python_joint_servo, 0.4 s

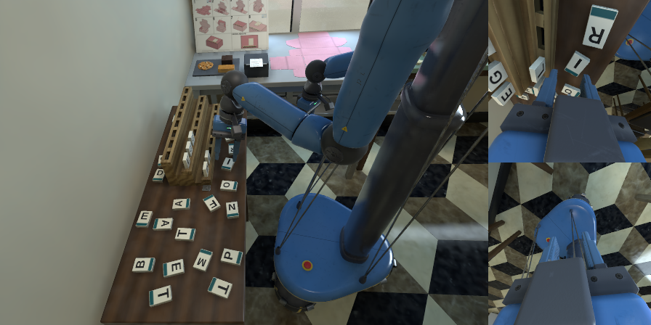R joints -6 -40 114 0 -70 35, 186 -205 804, 7 1 -100, -48 -87 -4, 44. L joints -28 -2 104 -18 -102 -51, 411 117 901, 13 27 -95, -96 -22 -19, 44. Torso joints 787. Base. Camera 193 660 1489, 19 -65 -73, -97 -23 -5
right.servo_j([-0.100, -0.699, 1.992, 0.002, -1.223, 0.606])
right.gripper.move(0.044)
left.servo_j([-0.486, -0.041, 1.811, -0.314, -1.772, -0.899])
left.gripper.move(0.044)
torso.move(0.787)
base.move(0.000, 0.000, 0.000)

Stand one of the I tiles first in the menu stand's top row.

right.servo_j([-0.102, -0.700, 1.993, 0.002, -1.222, 0.607])
left.servo_j([-0.437, 0.010, 1.757, -0.168, -1.825, -1.221])
